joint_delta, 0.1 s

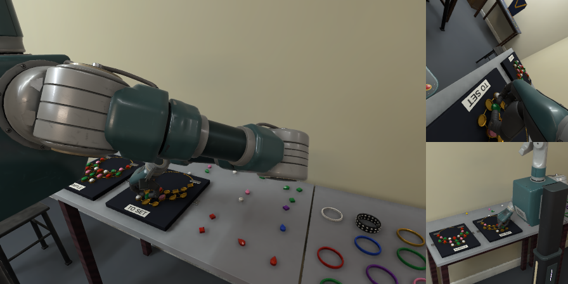R joints 63 41 -100 127 50 -43 -13, 327 46 41, 24 5 -97, -20 98 0, 6, tips 18 31 107, 18 60 109, 7 45 63, -11 43 56, -22 42 50. Torso joints 721. Base. Camera -107 -435 491, 82 43 -39, 45 -89 -3

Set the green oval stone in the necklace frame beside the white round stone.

R486492503501477492518494t500505497i501493496m500500500r500500500l500500500 B500500500
